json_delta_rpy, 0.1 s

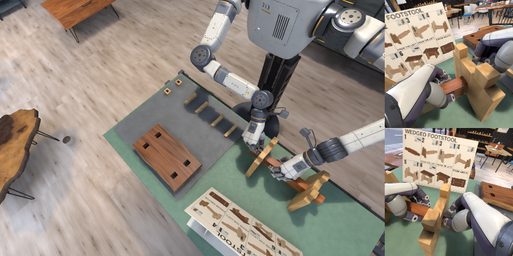R 474 259 122, 1 47 -88, 100 0 1, 0, tips 16 36 124, 16 57 125, 6 45 63, -10 43 56, -22 42 50. L 472 342 96, 0 -46 -89, -100 3 -1, 24, tips 15 -27 124, 21 -66 125, 4 -65 125, -13 -64 121, -28 -63 110. Base. Camera 838 333 946, -26 -39 -88, -71 70 -10

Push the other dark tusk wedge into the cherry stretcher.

{"right": {"grip": 0.03, "thumb": {"thumb_x": 0.9, "thumb_y": -2.3, "thumb_z": 0.1}, "index": {"index_x": 0.0, "index_y": 2.6, "index_z": 0.2}}, "left": {"grip": 0.09}}
